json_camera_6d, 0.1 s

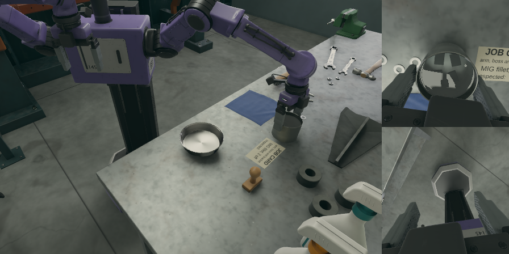R -333 -190 752, 1 74 67, -100 -3 5, 94. L 340 -22 857, 5 78 63, -80 40 -44, 94. Camera 618, -1 -74 -67
{"right": {"position": [-0.333, -0.190, 0.752], "rotation": [-0.060, 0.668, -0.742, -0.998, -0.033, 0.051], "gripper": 0.094}, "left": {"position": [0.340, -0.022, 0.857], "rotation": [0.594, 0.485, -0.642, -0.803, 0.405, -0.437], "gripper": 0.094}}

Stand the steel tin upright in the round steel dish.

{"right": {"position": [-0.333, -0.190, 0.752], "rotation": [-0.060, 0.668, -0.742, -0.998, -0.033, 0.051], "gripper": 0.094}, "left": {"position": [0.343, -0.018, 0.854], "rotation": [0.594, 0.483, -0.644, -0.803, 0.405, -0.437], "gripper": 0.094}}
